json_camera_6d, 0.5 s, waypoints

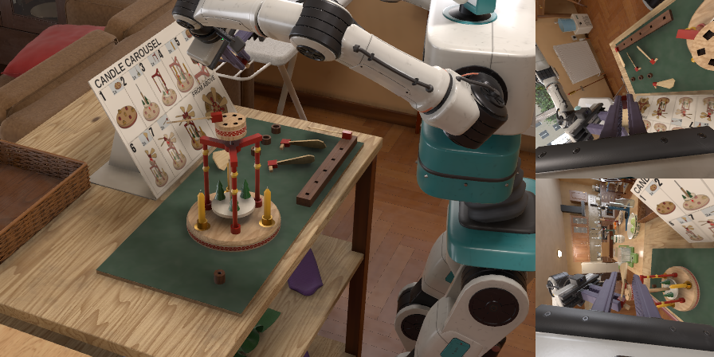R -101 -279 1916, -47 67 -57, 22 72 66, 32. L -57 -247 1858, 31 24 92, -50 87 -6, 11. Base. Camera 1109, 0 -85 -53
{"right": {"position": [-0.101, -0.279, 1.916], "rotation": [-0.852, -0.189, 0.488, 0.221, 0.715, 0.663], "gripper": 0.032}, "left": {"position": [-0.057, -0.247, 1.858], "rotation": [0.811, 0.438, -0.388, -0.496, 0.866, -0.059], "gripper": 0.011}, "base": [0.000, 0.000, 0.000]}

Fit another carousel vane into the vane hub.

{"right": {"position": [-0.101, -0.279, 1.916], "rotation": [-0.851, -0.191, 0.489, 0.221, 0.715, 0.664], "gripper": 0.032}, "left": {"position": [-0.075, -0.219, 1.833], "rotation": [0.741, 0.529, -0.414, -0.596, 0.802, -0.041], "gripper": 0.007}, "base": [0.000, 0.000, 0.000]}
